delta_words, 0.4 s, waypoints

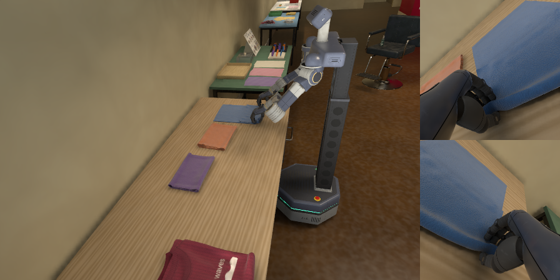R 341 963 1965, -11 99 3, -95 -12 30, 22, tips 15 27 125, 21 64 126, 4 64 125, -13 63 122, -28 65 109. L 264 963 1727, -12 99 4, 95 12 -30, 21, tips 15 -28 124, 21 -64 126, 4 -64 125, -13 -64 122, -28 -65 109. Base. Camera 1801, -5 54 84, 100 9 0

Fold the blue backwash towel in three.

R left 6 down 4 away 2 tipaway 0 close 12t501510498i500492499m500495499r500492500l501492500 L left 6 down 4 tipaway 0 close 8t501493499i500505499m500504499r500507500l501506500 B500500500
